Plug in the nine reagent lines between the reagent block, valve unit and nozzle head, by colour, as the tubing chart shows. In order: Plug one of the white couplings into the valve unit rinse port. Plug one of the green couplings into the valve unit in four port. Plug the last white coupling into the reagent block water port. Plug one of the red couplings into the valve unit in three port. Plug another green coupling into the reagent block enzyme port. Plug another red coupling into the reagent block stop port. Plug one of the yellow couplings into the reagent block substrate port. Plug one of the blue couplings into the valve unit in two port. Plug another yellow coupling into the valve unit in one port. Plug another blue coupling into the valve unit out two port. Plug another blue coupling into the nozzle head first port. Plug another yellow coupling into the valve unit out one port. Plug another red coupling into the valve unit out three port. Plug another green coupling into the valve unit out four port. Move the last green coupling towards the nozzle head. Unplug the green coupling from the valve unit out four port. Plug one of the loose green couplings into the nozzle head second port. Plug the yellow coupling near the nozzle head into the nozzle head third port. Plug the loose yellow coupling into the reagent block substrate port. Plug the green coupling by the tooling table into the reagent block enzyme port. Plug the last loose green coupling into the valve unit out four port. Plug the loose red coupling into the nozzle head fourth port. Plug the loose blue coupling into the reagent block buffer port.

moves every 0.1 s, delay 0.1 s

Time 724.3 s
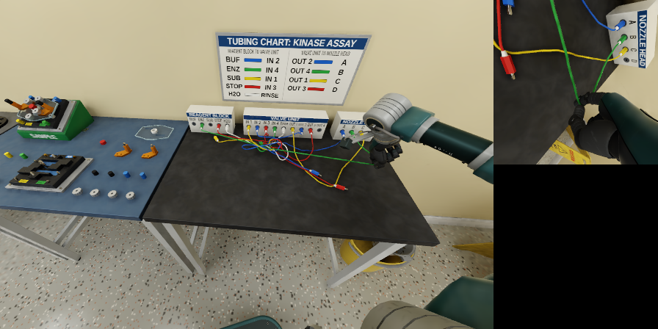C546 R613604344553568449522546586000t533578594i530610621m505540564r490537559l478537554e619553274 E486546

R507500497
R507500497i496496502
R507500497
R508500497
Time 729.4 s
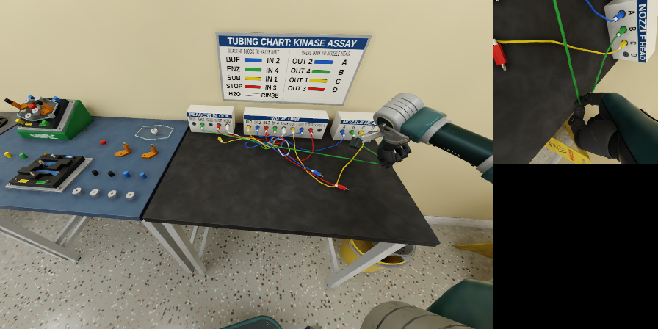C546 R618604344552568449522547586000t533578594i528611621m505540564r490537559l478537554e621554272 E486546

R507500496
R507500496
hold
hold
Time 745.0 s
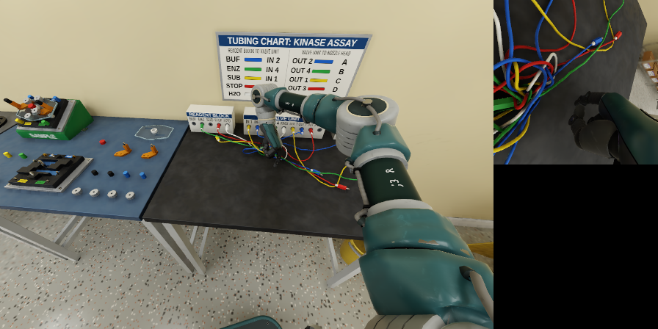C546 R516617375452585479584538460000t533578594i529610621m505540564r490537559l478537554e559550325 E486546

R485483496506480496500
R481488497508475495500
R482491497509474495500
R482492497509474496500
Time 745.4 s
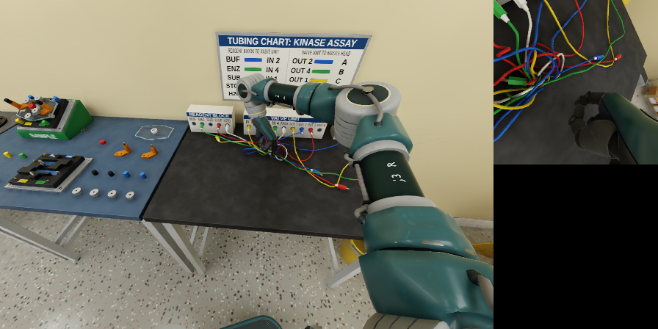C546 R510611375466590474594534494000t533578594i529610621m505540564r490537559l478537554e555544326 E486546

R481493497510474498500
R479495502510474499500
R477498506510475500500
R473501510510476500500
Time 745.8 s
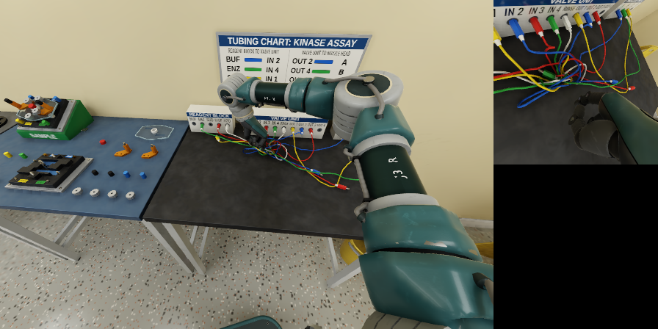C546 R501610376477594476589530534000t533578594i529610621m505540564r490537559l478537554e552541326 E486546

R472502512510476501500
R472503513510476502500e489499501
R473503514509476504500e491499501
R473503514509476505500e495503501
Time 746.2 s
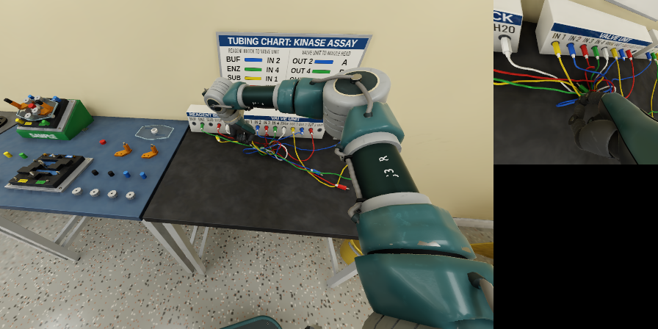C546 R490611382482597482570525567000t533578594i529610621m505540564r490537559l478537554e548540326 E486546

R474503513509477505500
R478502511507481505500
R483501508505486504500
R491501504503493502500
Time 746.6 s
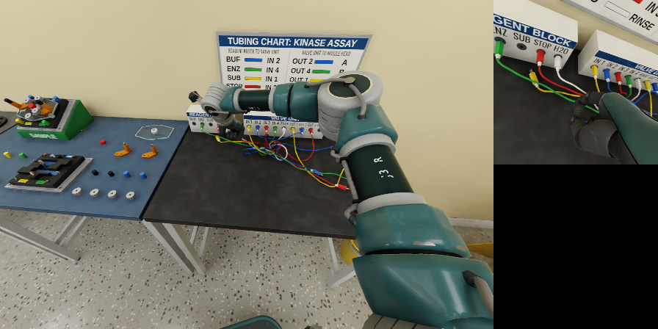C546 R481612388480597486546521586000t533578594i529610621m505540564r490537559l478537554e547542326 E486546

hold
hold
R500499498500500501500
hold
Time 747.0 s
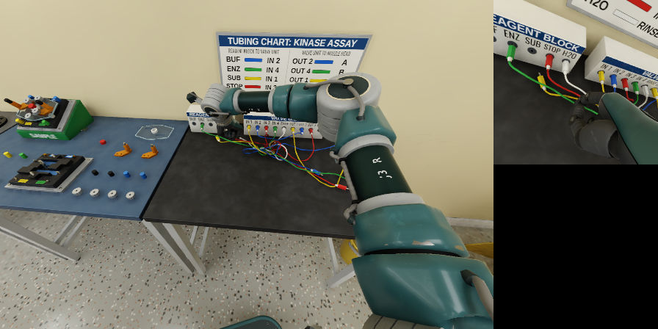C546 R480613388480597487544521587000t533578594i529610621m505540564r490537559l478537554e547542326 E486546

R498499500500499499500
R492500507500495493500
R486502515500490486500
R482503520500487481500
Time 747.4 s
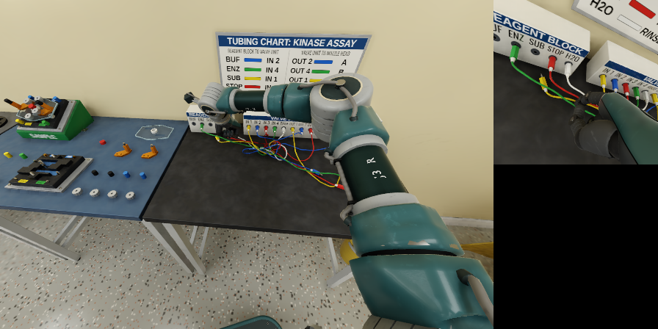C546 R478613392490598485540517590000t533578594i529610621m505540564r490537559l478537554e538544327 E486546

R481504521501486480500
R485508517502488483500
R490512513502492488500
R495515507502496494500
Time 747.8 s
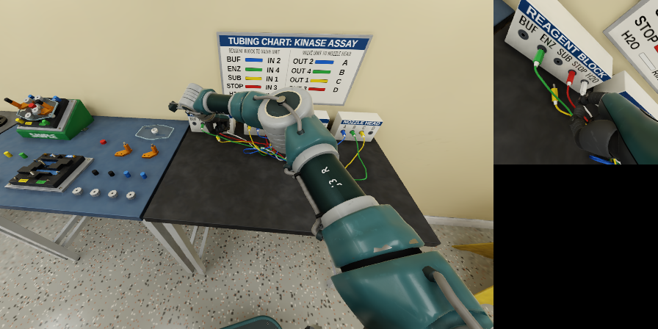C546 R473616399516598486527509596000t533578594i529610621m505540564r490537559l478537554e518550324 E486546

R498516503
R500510500
hold
hold
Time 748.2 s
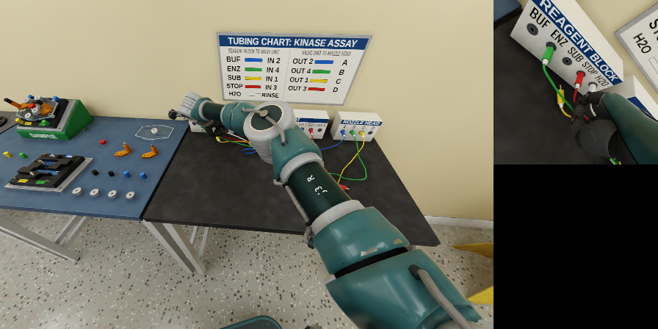C546 R472621401518598488526507596000t533578594i529610621m505540564r490537559l478537554e515554323 E486546

R500500498i500500501
R500502499
R500504499
R500505498i500499500
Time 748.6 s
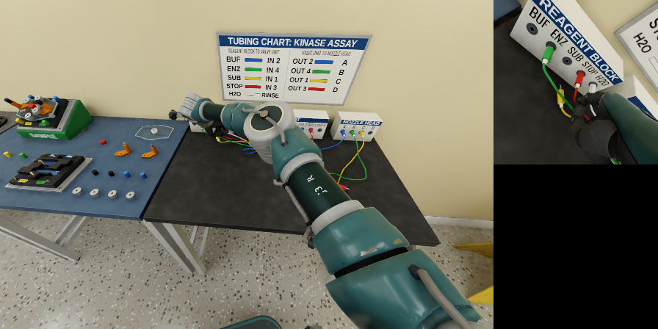C546 R472622401518598488526507596000t533578594i529611622m505540564r490537559l478537554e515555323 E486546

R500505498
R500506498i500498500
R499506498
R500506498i500497501
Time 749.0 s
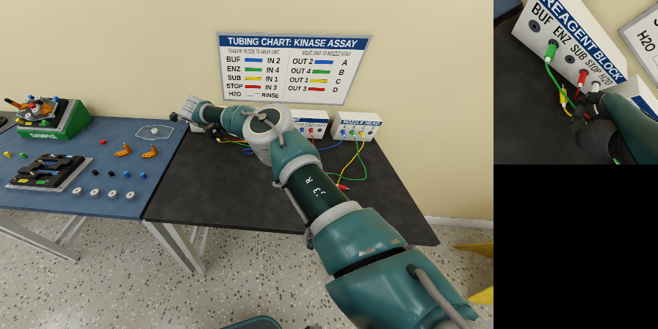C546 R472624401518598489526507596000t533578594i529612620m505540564r490537559l478537554e514556323 E486546

R500498498
Ri500496502
R500498497i500496502
Ri500497501
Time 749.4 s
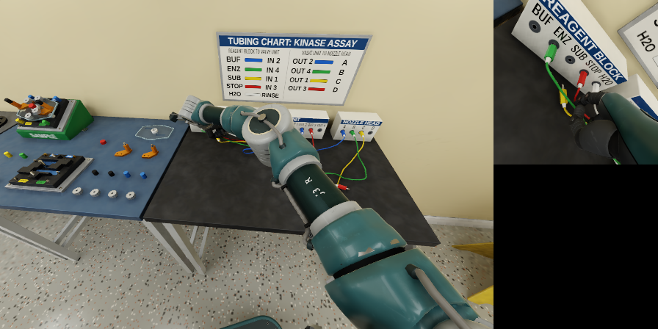C546 R472624401518598489526506596000t533578594i529611621m505540564r490537559l478537554e514556323 E486546

hold
Ri499496501
R500498497
R499493497499500499500
R498489496
R493491495
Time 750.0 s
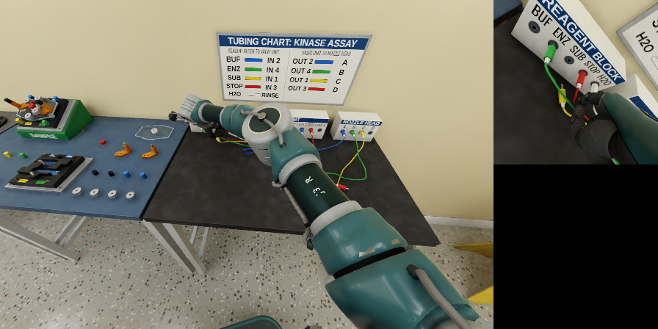C546 R472621401519597488526507596000t533578594i528608622m505540564r490537559l478537554e514554323 E486546

R491496495i500499501
R493499496e491513497
Ri501500500e495511498
R500500499
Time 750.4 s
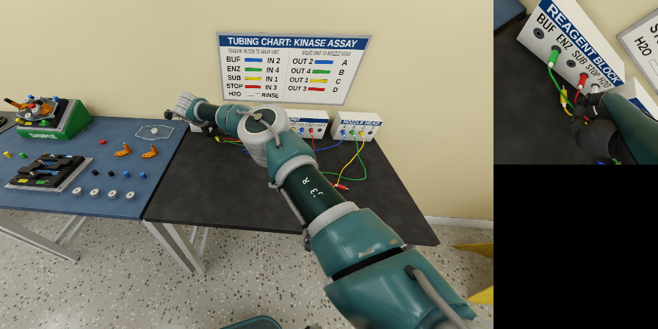C546 R470621400519597487526507596000t533578594i528608622m505540564r490537559l478537554e512556322 E486546

Ri502500500
R499499498i502501500
hold
R499500498
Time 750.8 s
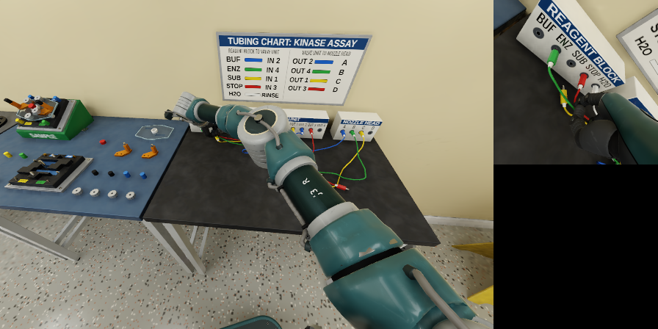C546 R469621400519597487526507596000t533578594i528609622m505540564r490537559l478537554e512556322 E486546

R499502498i502501499e497510499
R499504498e498512499
R500505498i502501499e498510499
R500504499e497507498
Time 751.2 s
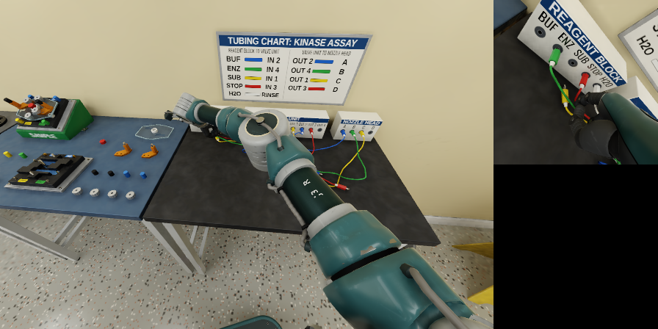C546 R469622400519597487526507596000t533578594i529611621m505540564r490537559l478537554e512559322 E486546

R499505498e496508498
R499505498e498508497
R499505498e497508498
R500499498e496501499
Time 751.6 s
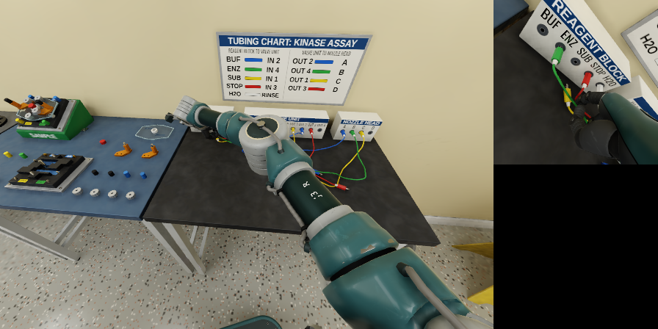C546 R469624400519597488526507596000t533578594i529612620m505540564r490537559l478537554e512560322 E486546

Ri501497502
Ri501496502
Ri501497501
hold
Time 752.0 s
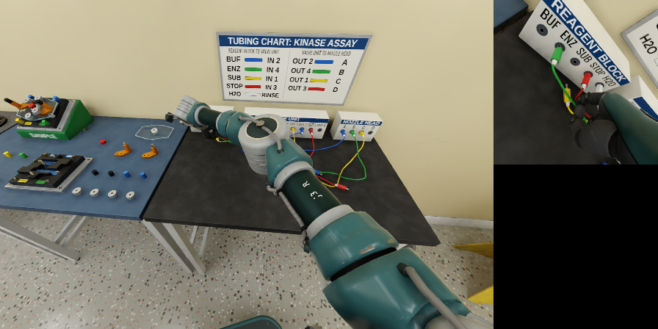C546 R469623400519597488526507596000t533578594i529611621m505540564r490537559l478537554e512560322 E486546

Ri501496501
hold
R500498497
R500492497500499501500
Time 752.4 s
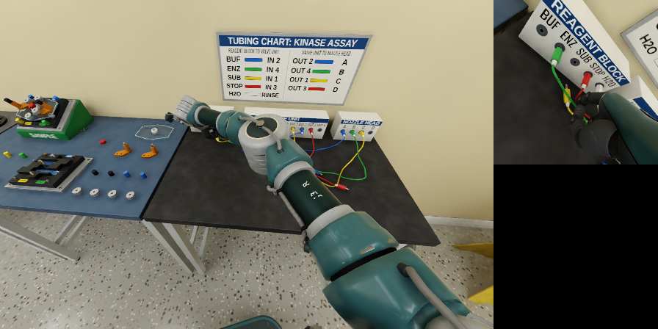C546 R469623400519597488526507596000t533578594i529610621m505540564r490537559l478537554e512560322 E486546

R500485497e505499503
R499481496
R498481494i500501500
R498481494
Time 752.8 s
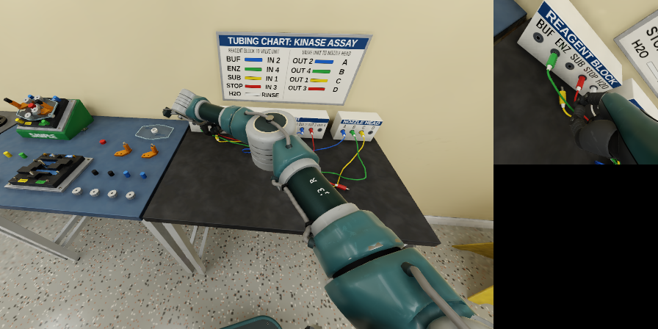C546 R469616399518598488526507596000t533578594i530608622m505540564r490537559l478537554e515557323 E486546

R498484494i499502499
R499491496
hold
hold
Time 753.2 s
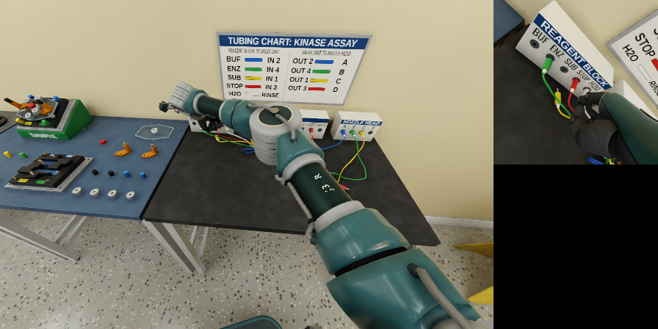C546 R468612398518598488526507596000t533578594i529610621m505540564r490537559l478537554e516555324 E486546

hold
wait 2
R501499498
hold
hold
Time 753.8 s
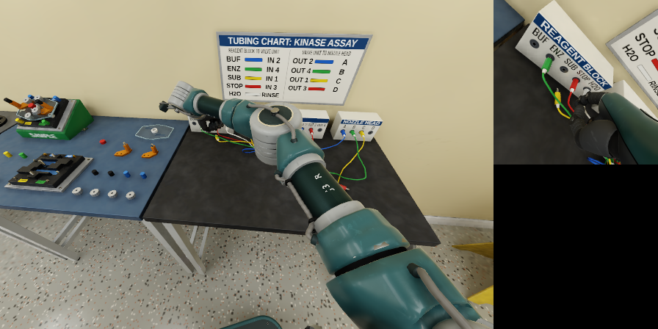C546 R469612398518598488525507596000t533578594i529610621m505540564r490537559l478537554e517555324 E486546

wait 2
R501500498
R503500497 B501501501
R505499497 B502502502
R506499497500501500500 B504502503
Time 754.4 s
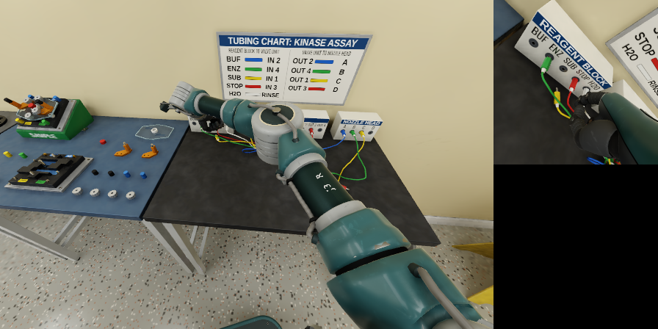C546 R470612398518598488525507596000t533578594i529610621m505540564r490537559l478537554e518554325 E486546

R507499496 B504503504
R510500496500501500500 B505503505
R512499495500501500500 B506504505
R513499494500501500500 B507505505
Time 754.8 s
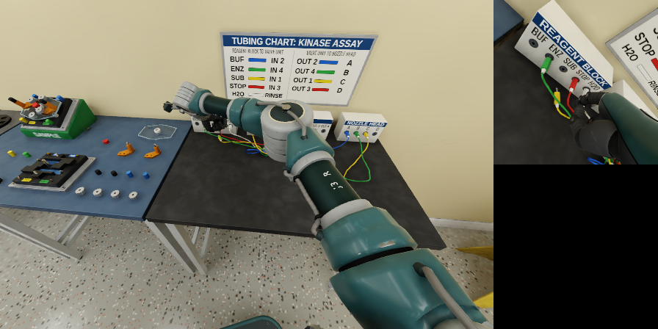C546 R473612397518598488527507596000t533578594i529610621m505540564r490537559l478537554e524554326 E486546

R514500494500501500500 B507505506
R515500493500502500500 B508506507
R518499493 B509506508
R520499493500502500500 B509507508
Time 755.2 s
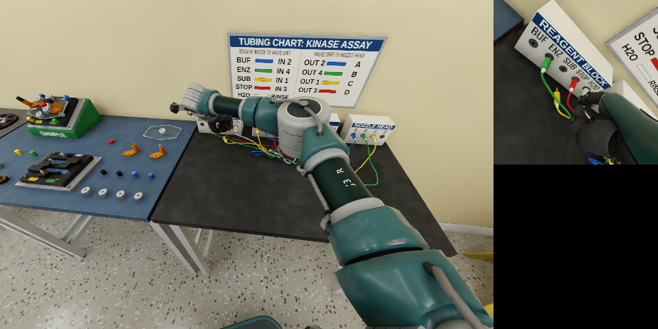C546 R480612395517598488529507596000t533578594i529610621m505540564r490537559l478537554e532553328 E486546

R520499493500502500500 B510507509
R521499492500502500500 B510507510
R522499491499502499500 B511508510
R524500490499502499500 B512508510
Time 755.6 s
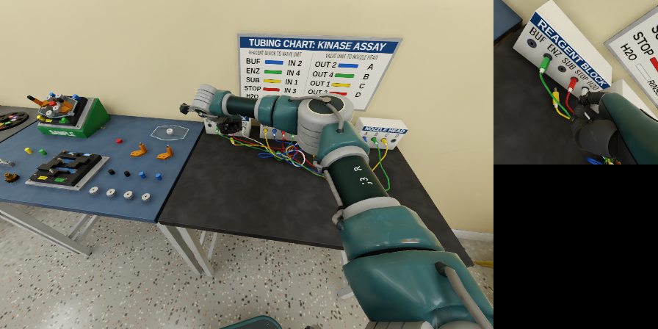C546 R489612392517598487531507595000t533578594i529610621m505540564r490537559l478537554e542551328 E486546

R524499490500502500500 B513509511
R525500490500503500500 B513509512
R526499489 B513509512
R526499488500502500500 B513509512
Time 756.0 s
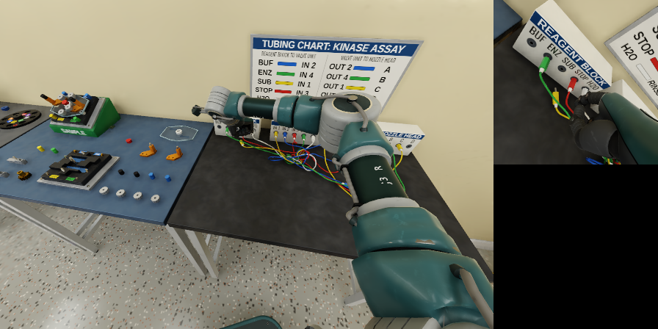C546 R500612388517598486535507593000t533578594i529610621m505540564r490537559l478537554e553550327 E486546

R527499488500503500500 B513510512
R527499488500503500500 B514510512
R527499487499503500500 B514510512
R528500487499503500500 B514510513
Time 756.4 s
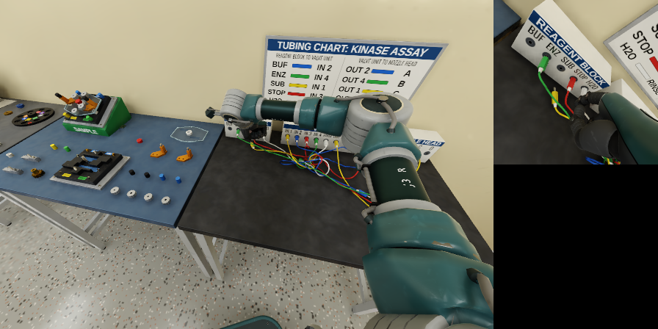C546 R511612384516598486538507592000t533578594i529610621m505540564r490537559l478537554e565550325 E486546

R528500487 B514511513
R527499486500502499500 B514511513
R527499486500503499500 B514510513
R527499486500503500500 B514510513
